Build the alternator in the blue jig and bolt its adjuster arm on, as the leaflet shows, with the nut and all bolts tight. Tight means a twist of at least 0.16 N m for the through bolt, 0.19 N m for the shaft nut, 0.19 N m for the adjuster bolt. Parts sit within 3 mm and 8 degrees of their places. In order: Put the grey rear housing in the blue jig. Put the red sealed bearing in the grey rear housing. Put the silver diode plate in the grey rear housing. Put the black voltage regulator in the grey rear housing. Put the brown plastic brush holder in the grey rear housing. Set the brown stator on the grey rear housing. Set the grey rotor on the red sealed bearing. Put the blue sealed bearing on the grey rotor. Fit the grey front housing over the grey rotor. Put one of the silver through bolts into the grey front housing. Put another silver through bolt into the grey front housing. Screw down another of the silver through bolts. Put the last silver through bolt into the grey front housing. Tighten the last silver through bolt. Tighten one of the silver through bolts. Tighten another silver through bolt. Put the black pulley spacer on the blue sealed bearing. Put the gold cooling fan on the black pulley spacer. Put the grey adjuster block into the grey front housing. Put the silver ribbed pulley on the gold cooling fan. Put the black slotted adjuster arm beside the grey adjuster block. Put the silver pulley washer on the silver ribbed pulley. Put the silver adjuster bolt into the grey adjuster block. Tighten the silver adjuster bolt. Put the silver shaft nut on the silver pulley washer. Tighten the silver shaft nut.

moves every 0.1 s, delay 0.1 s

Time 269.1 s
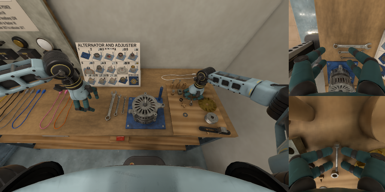C553 R583646348500600500599500484015t519484609i519516609m481516609r481484609e608560282 L436603313500600501501499600055t519535632i519464631m481465631r481535631e379543262 E500554

hold
Rt500505500i500495500m500495500r500505500
hold
Rt500505500i500495500m500495500r500505500
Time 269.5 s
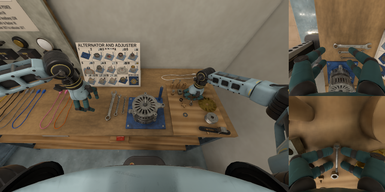C553 R583646348500600500599500484011t519487609i519514609m481514609r481485609e608561283 L436603313500600501501499600055t519535632i519464631m481465631r481535631e379543262 E500554

Rt500505500i500495500m500495500r500505500
Rt500505500i500495500m500495500r500505500
Rt500505500i500495500m500495500r500505500
Rt500499500i500501500m500495500r500505500
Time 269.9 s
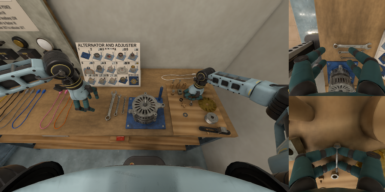C553 R583646349500600500599500484001t519492610i519509610m481508609r481492609e608561283 L437603313500600501501499600055t519535632i519464631m481465631r481535631e379543262 E500554

Rt500501499i500498499m500499499r500501499
Rt500503498i500496497m500497497r500503497
hold
Rt500503498
R500500498
R500499498
R500497499
R500495499
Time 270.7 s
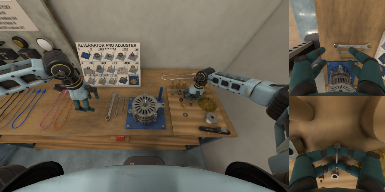C553 R583646348500600500599500484000t519493609i519509609m481507608r481492608e608561282 L437603313500600501501499600055t519535632i519464631m481465631r481535631e379543262 E500554

R500494499
R500494499r500501500
R500494499i500497499m500498499r500502499
R500493499t500501500
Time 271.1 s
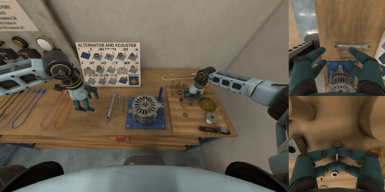C553 R583645348500600500599500484000t519494608i519507608m481506607r481494607e608560282 L436603313500600501501499600055t519535632i519464631m481465631r481535631e379543262 E500554

R500490499
R500487499
R500486499t500502499m500497499
R500489499
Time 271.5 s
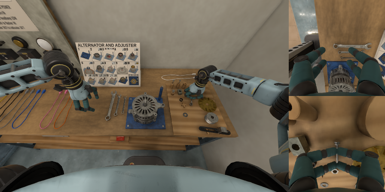C554 R583642348500600500599500484000t519494608i519507608m481506608r481493608e609559282 L436603313500600501501499600055t519535632i519464631m481465631r481535631e379543262 E500554

R500492499r500503499
Ri500497498
hold
Rt500502499m500497498r500503498
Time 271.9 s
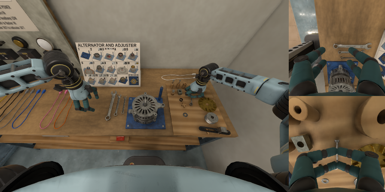C553 R583639348500600500599500484000t519494608i519507608m481506608r481494608e610558281 L436603313500600501501499600055t519535632i519464631m481465631r481535631e379543262 E500554

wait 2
Rt500505496i500492494m500492494r500508494
Rt500507495i500489492m500489492r500511492
Ri500489491m500489491r500511491
Rt500507495i500489491m500489491r500511491
Ri500489491r500511491
Rt500508494i500488490m500488490r500512490
hold
Ri500487489m500487489r500513489
Rt500509493m500487488
Ri500486488m500486488r500514488
Rt500507494i500488490m500488490r500512490
Rt500500497i500496495m500497495r500504495
Rt500492501i500506500m500507500r500493500
Rt500489501i500510501m500510501r500490501
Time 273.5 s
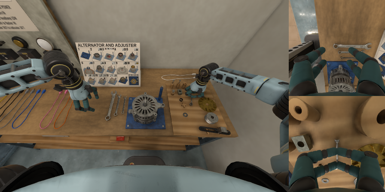C553 R583639348500600500599500484000t519494607i519505607m481506608r481494608e610558281 L436603313500600501501499600055t519535632i519464631m481465631r481535631e379543262 E500554

Rt500491502m500509502
hold
Ri500503501r500497501
hold
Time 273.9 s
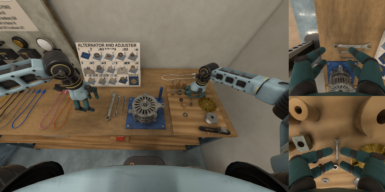C553 R583639348500600500599500484014t519484609i519515609m481515609r481485609e610558281 L436603313500600501501499600055t519535632i519464631m481465631r481535631e379543262 E500554

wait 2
R500501499
R500502499
R500505499
R500508499
R500510499
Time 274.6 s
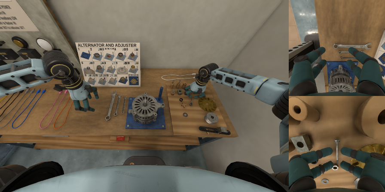C553 R583640348500600500599500484015t519484609i519515609m481515609r481485609e609558281 L436603313500600501501499600055t519535632i519464631m481465631r481535631e379543262 E500554

R500510499
R500509499
R500507499
R500506499
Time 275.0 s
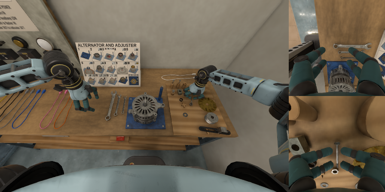C554 R583643348500600500599500484015t519484609i519515609m481515609r481485609e609559282 L436603313500600501501499600055t519535632i519464631m481465631r481535631e379543262 E500554

R500507499
R500507499
R500505499
R500503499
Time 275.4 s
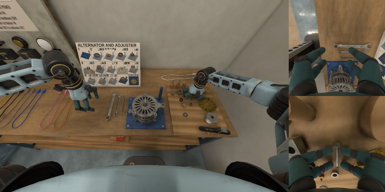C553 R583646348500600500599500484015t519484609i519515609m481515609r481485609e608561282 L436603313500600501501499600055t519535632i519464631m481465631r481535631e379543262 E500554

hold
hold
Rt500505500i500495500m500495500r500505500
hold
hold
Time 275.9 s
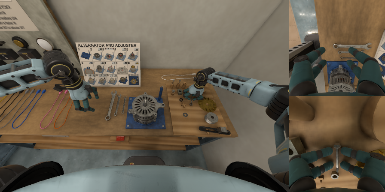C553 R583646348500600500599500484011t519486609i519514609m481513609r481486609e608561283 L436603313500600501501499600055t519535632i519464631m481465631r481535631e379543262 E500554

Rt500505500i500495500m500495500r500505500
Rt500505500i500495500m500495500r500505500
hold
Rt500500499i500499500m500499500r500500499
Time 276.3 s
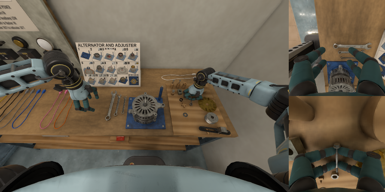C553 R583646348500600500599500484002t519491609i519509609m481509609r481491609e608561283 L437603313500600501501499600055t519535632i519464631m481465631r481535631e379543262 E500554

Rt500505495i500491493m500492493r500508493
Rt500511490i500484485m500484485r500516485
Rt500514487i500480479m500480479r500520480
Rt500512490i500481481m500483484r500518483
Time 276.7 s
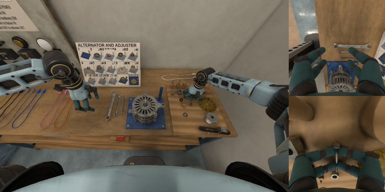C553 R583646348500600500599500484000t519493607i519507608m481506606r481494607e608561283 L436603313500600501501499600055t519535632i519464631m481465631r481535631e379543262 E500554

Rt500510492i500484485
R500501499500500500500
hold
hold
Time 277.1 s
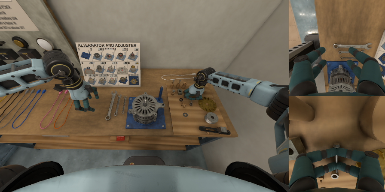C553 R583646349500600501599500483000t519494606i519505606m481505607r481494607e608561282 L436603313500600501501499600055t519535632i519464631m481465631r481535631e379543262 E500554

hold
R500500499
R500498499
R500497499
R500495499
R500493499
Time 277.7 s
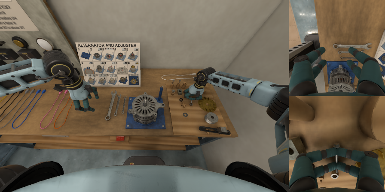C554 R583646348500600500599500484000t519494606i519505606m481505607r481494607e608560282 L436603313500600500501500600055t519535632i519464631m481465631r481535631e379543262 E500554

R500492498
R500493498
R500495499r500517481
R500497499
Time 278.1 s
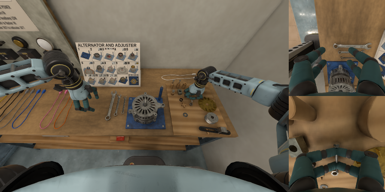C553 R583644348500600500599500484000t519494606i519505607m481505607r481494607e609560282 L436603313500600501501499600055t519535632i519464631m481465631r481535631e379543262 E500554

R500498499
hold
hold
R500497499e498494503 L500497499
R500491499e498488502 L500491499e501491501
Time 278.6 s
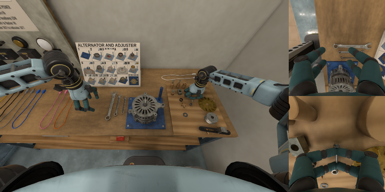C554 R583643348500600500599500484000t519494606i519505607m481505607r481494607e609560282 L436603313500600501501499600055t519535632i519464631m481465631r481535631e379543262 E500554

R500481499e499481502 L500482499e500482501
R500473499e500476500 L500473499e501476501
R500470499e500475500 L500471498e501476501
R500472499e500476500 L500473499e500477502
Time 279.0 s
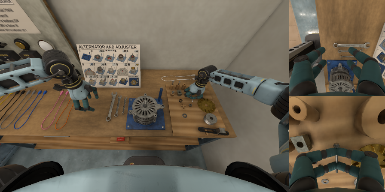C554 R583642348500600500599500484000t519494606i519505607m481505607r481494607e609558282 L437602313500600500501500600055t519535632i519464631m481465631r481535631e379543262 E500554

R500473499e499475501 L500473499e501475502
R500475499e499476501 L500475499e501475502
R500478499e498478501 L500478499e501476501
R500485499e497482502 L500485499e500480502
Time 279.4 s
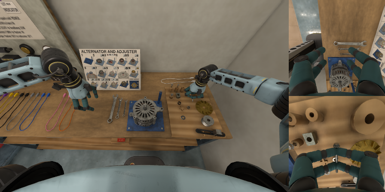C553 R583641348500600500599500484000t519494606i519505607m481505607r481494607e609558282 L436601313500600500501500600055t519535632i519464631m481465631r481535631e379543262 E500554

hold
hold
hold
hold
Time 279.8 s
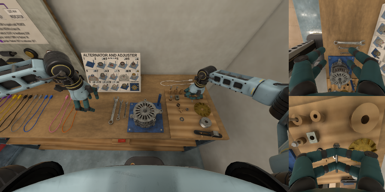C553 R583644348500600500599500483000t519494606i519505607m481505607r481494607e609559282 L436603313500600501501499600055t519535632i519464631m481465631r481535631e379544262 E500554

hold
R498497498501499501500
R495496498502497502500
R489492498504493503500
R484489498506489505500
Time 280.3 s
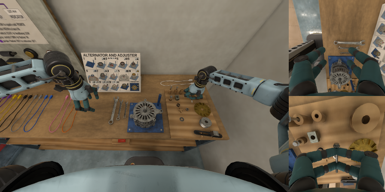C554 R582643348499600501599501485000t519494606i519505607m481505607r481494607e609559281 L436603313500600501501499600055t519535632i519464631m481465631r481535631e379544262 E500554

R478486497508485507500
R473483495509483509500
R471482494510482509500
R469481492511482510500
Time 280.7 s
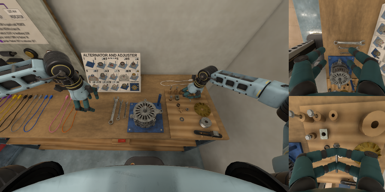C554 R576639348492599508600508500000t519494606i519505607m481505607r481494607e612558278 L436603313500600500501500600055t519535632i519464631m481465631r481535631e379544262 E500554

R468480491511482510500
R468480489511482510500
R468480488511482510500
R467481487512483510500
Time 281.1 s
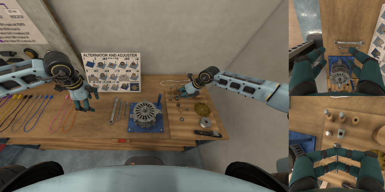C553 R564632345477596519595518524000t519494606i519505607m481505607r481494607e616557273 L436603313500600500501500600055t519535632i519464631m481465631r481535631e379544262 E500554

R467481485512484511500
R467482484512484511500t500510492i500484485m500483482r500518480
R467482483513485511500
R467483482513485511500
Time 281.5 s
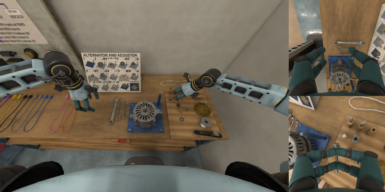C553 R554627342465590525588523542000t519494606i519505607m481505607r481494607e619557269 L436603313500600500501500600055t519535632i519464631m481465631r481535631e379544262 E500554

R468485481513486511500
R468486480513487512500
R469486480513488512500
R470488479514489512500
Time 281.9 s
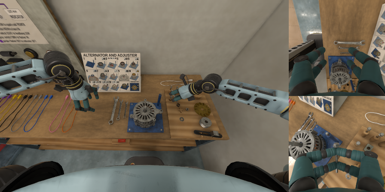C553 R543622336450581531577525559000t519494607i519505607m481505607r481494607e621557265 L436603313500600500501500600055t519535632i519464631m481465631r481535631e379544262 E500554

R471489478514490511500
R471491477514490511500
R473492477514491512500
R474493477514492512500
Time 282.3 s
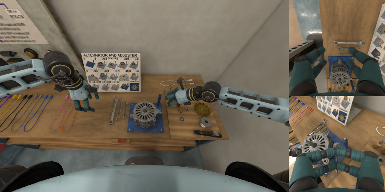C553 R533618330437568536566523572000t519494607i519505607m481505607r481494607e623558261 L436603313500600500501500600055t519535632i519464631m481465631r481535631e379544262 E500554

R476494478515494512500
R477495478515495512500
R478496477515496512500
R479497476514496512500
